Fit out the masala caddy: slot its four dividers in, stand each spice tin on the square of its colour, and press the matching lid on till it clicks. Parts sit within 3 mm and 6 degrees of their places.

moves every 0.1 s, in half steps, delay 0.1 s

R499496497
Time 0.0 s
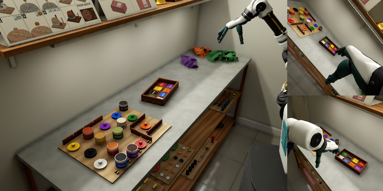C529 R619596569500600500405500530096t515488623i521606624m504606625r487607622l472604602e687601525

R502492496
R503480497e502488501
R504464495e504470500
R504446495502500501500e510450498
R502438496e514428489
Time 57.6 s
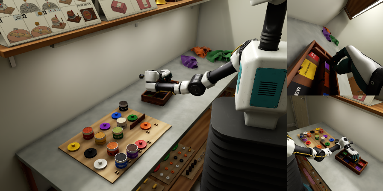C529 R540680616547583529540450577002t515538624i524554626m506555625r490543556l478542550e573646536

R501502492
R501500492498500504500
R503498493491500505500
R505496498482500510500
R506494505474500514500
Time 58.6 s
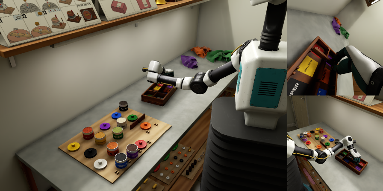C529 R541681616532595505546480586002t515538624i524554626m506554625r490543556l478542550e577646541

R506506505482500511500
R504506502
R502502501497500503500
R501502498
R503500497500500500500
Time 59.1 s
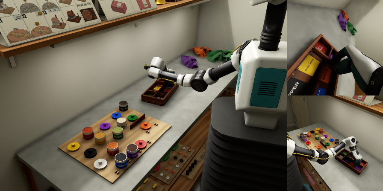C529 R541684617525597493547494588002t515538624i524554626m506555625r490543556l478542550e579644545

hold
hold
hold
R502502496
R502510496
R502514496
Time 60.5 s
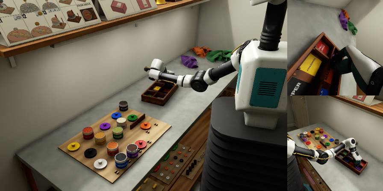C529 R541687617526596494547493588002t515537624i525554626m506555625r490543556l478542550e579644545

R501468498t500495500i500505500m500505500
R501442498t500493500i500509499m500508500r500498503l500498504
R494410493499494502500t500497500i499507500m500505500r500497504l500499503
R488398483498486504500i499504500r500498506l501498506
R479414473499476506500i499500500l500499503
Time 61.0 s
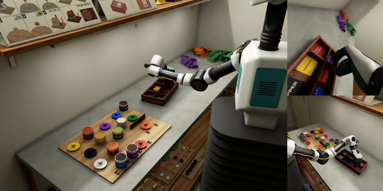C529 R541678617525597494547494588017t515531624i524562625m506563625r490541558l478540553e579644546

R472446465499468508500r500500502
R467476461498462510500r500500502l500500502
R465490460496460509500r500500502
R465496460498460510500
R463496459498460510500r500500502l501500502
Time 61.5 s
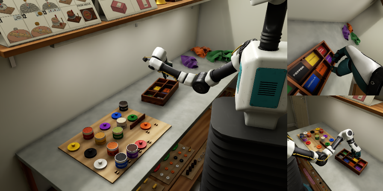C529 R534667610520598498523497597016t515531624i524563625m506563625r490540563l478539557e581647544

R465496460498460510500r500500502
R465496460495460511500
R466498463497462512500
R464496462497462512500
R465498460498460510500
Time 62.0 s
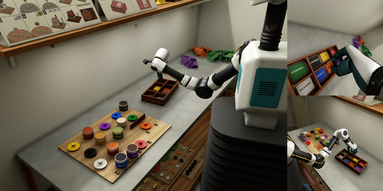C529 R525667601512599501490500600016t515531624i524563625m506563625r490541566l479539559e585652539

R465496460498460510500
R465496460498460510500
R466494463497462512500
R471496467496468509500
R478498475497474507500
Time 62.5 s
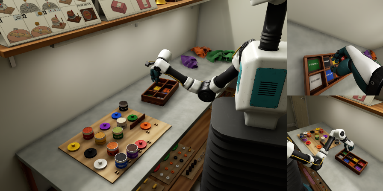C529 R516666592503600501459500591016t515531624i524563625m506563625r490541566l479539559e587656536

R485496484
R494496493
hold
hold
B500500501
B496502509
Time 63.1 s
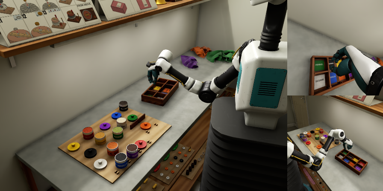C529 R513667589500600500449500586016t515531624i524563625m506563625r490541566l479539559e588656535

B489505523
B481509540
B475512553
B469514565
B466515571
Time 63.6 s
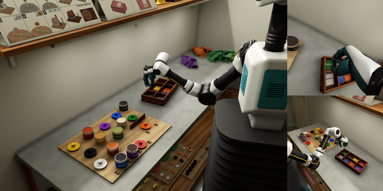C529 R505667574500600500440500580016t515531624i524563625m506563625r490541566l479539559e586656527

B466514571
B468514568
B472512560
B477510550
B484507535
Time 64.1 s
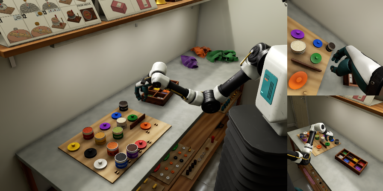C529 R495667533500600500423500563016t515531624i524563625m506563625r490541566l479539559e584656508

B492504518
hold
hold
hold
hold
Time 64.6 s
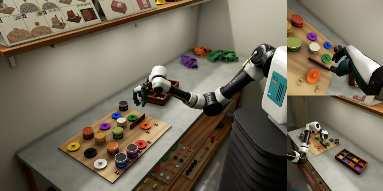C529 R493667522500600500419500558016t515531624i524563625m506563625r490541566l479539559e584656503

hold
hold
hold
hold
hold
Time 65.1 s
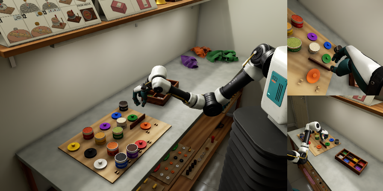C529 R493667522500600500419500558016t515531624i524563625m506563625r490541566l479539559e584656503

hold
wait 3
R503498499
hold
hold
hold
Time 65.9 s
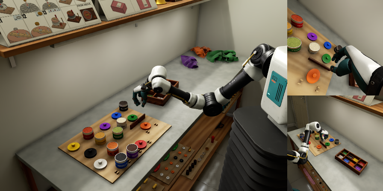C529 R493667522500600500419500558016t515531624i524563625m506563625r490541566l479539559e584656503

R502516501
R501540503
R502572505
R501590503
R502584501
R503568497
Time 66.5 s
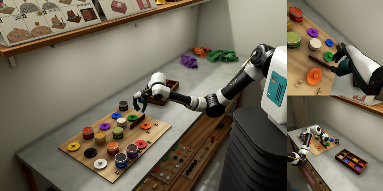C529 R493679523500600500419500558016t515531624i524563625m506563625r490541566l479539559e588659503

R503542497
R503526497
R501508498
hold
hold
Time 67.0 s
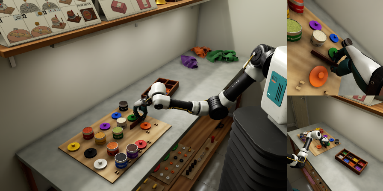C529 R493690523500600500419500558016t515531624i524563625m506563625r490541566l479539559e591661501

hold
Rt500504500i500495500m500495500
R500496500
Rt500504500i500495500m500495500
Rt500504500i500495500m500494500
Ri500495500m500494500
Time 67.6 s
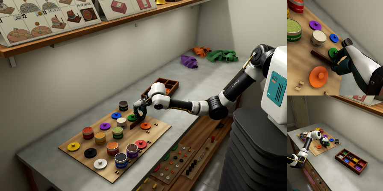C529 R493690523500600500419500558007t515535624i524557625m506557626r490541566l479539559e591661501

Rt500503500i500495500m500494500
Rt500501500i500499500m500498499
Rt501507498i499498499m499498498r500500499l500500499
Rt501511496i499497498m499496497r500500497l500500497
Rt501512496i499495498
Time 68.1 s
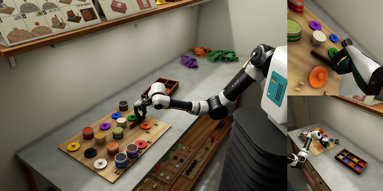C529 R493690523500600500419500558003t515536624i524554626m506554626r490541565l479539559e591661501

R503482499t501512496i499494498m500494497r500500497
R503458499r500500497l501501498
R503426499l501501498
R502398501r500500497l501501498
R510394516500508500500r500500497l500500498
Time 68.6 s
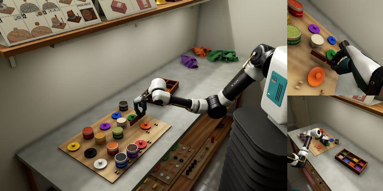C529 R493681523500600500419500558002t515538624i524554626m507554625r490541561l479540555e590660502

R522412539500520500500
R535444560500532500500r500501497l500500498
R540470573500538500500
R544488577500540500500
R543496579500542500500r499501499l500501499
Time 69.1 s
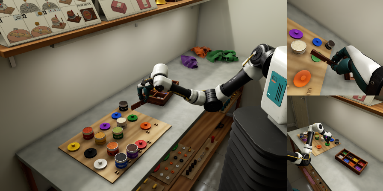C529 R499667535500600500433500574002t515538624i524554626m507554625r490541557l479540552e587655511

R542496576500542500500
R542496576501542498500
R542496576501540498500
R542496578500540500500
R543496579502540501500
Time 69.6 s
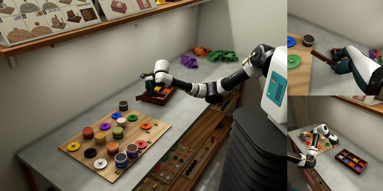C529 R509667554500600500461500592002t515538624i524554626m507554625r490542556l478541551e592652524

R544496577502542501500
R544494577500542500500
R542494578500542500500
R542496578500540500500
R542496576500540500500
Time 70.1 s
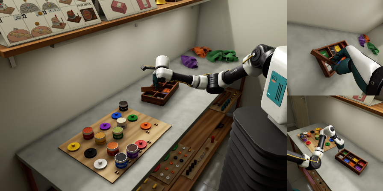C529 R518667573500600500494500600002t515538624i524554626m507554625r490542556l478541551e596644537

R544496577501540498500
R542494576501540498500
R542496576502540501500
R542494578502542501500
R540496571502538501500
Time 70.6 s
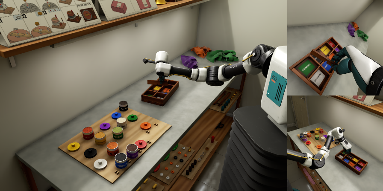C529 R528667592500600500527500596002t515538624i524554626m507554625r490542556l478541551e598637545

R533496559500532500500
R524496539500522500500
hold
hold
hold
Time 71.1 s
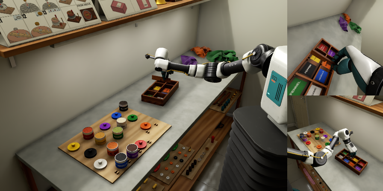C529 R533667603500600499545501589002t515538624i524554626m507554625r490542556l478541551e595632547

hold
hold
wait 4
R505512494507498499500
R507528490512496497500
R507542490
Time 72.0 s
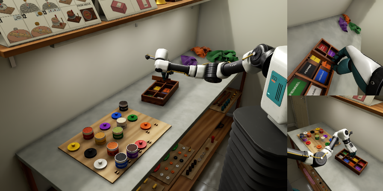C529 R534668603501600502545498589002t515538624i524554626m507554625r490542556l478541551e596633547

R502542495505498498500
R501530498
R502516496
hold
hold
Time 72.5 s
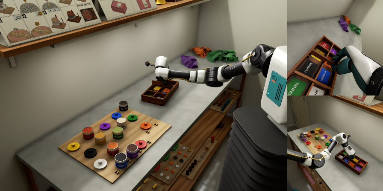C529 R534676602502600506543494590002t515538624i524554626m507554625r490542556l478541551e597638543

R503496499
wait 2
R500498496513500491500
R497500492526502481500
R493506486536500474500
R491506485538498473500
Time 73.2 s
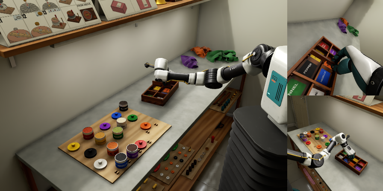C529 R534677602507599513543486589002t515538624i524554626m507554625r490542556l478541551e594640540

R493510486538498473500
R495510487537498477500
R495508491528498486500
R495504496517498497500
R501504498509500504500
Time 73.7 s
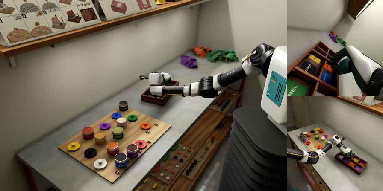C529 R532679600525588540536453581002t515538624i524554626m507554625r490542556l478541551e585645527

R504508495507500510500
R503508493505500509500
R501504492
R503498493498500504500
R504498495491500505500i498493497m499495498r500501499
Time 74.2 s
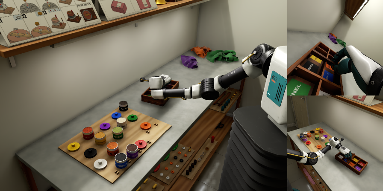C529 R532681600521587545538451578001t515538624i524554626m507554625r490542556l478541551e587647526

R506496501482500510500
R506494505474500514500
R508494510468500516500
R510496511466500517500
R510498511466500517500
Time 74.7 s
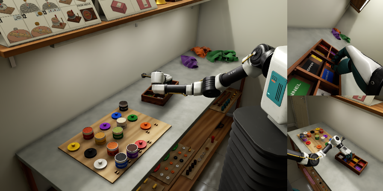C529 R533681600513594531542466584002t515537624i523554625m506554625r490543556l478541551e590646531

R510500511468500518500
R507504508474500514500
R506506505481500509500
R504504502489500504500
R502502501
